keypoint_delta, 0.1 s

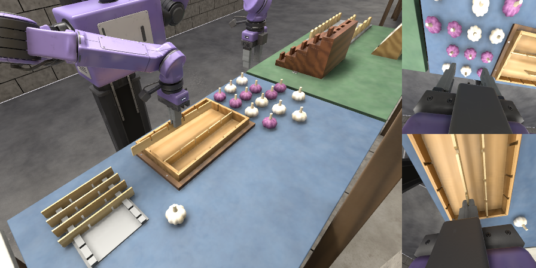R -107 479 608, -3 100 -3, 72 0 -69, 3. L 178 410 883, 0 100 0, -69 0 -72, 60. Base. Camera 582, -3 66 75, 100 5 0

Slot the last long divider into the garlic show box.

R524507545503500497496500503 L500500500 B500500500
